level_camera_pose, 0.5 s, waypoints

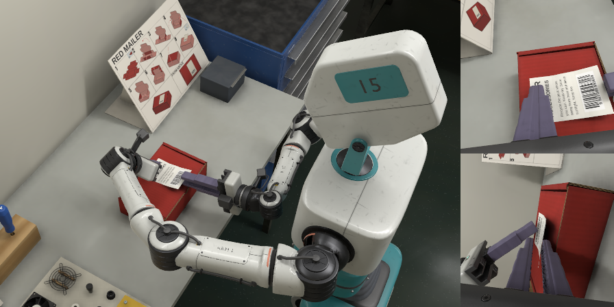R -42 1377 1013, -87 21 45, 19 98 -10, 14. L -137 1385 1065, 29 76 57, 89 0 -46, 0. Base. Camera 1477, 4 78 63, 100 -6 0
R490844503413521545519598490014 L466846516529576557589500454000 B500500500

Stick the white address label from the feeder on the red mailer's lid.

R486841505413521545519598490005 L466847516529577557589500454001
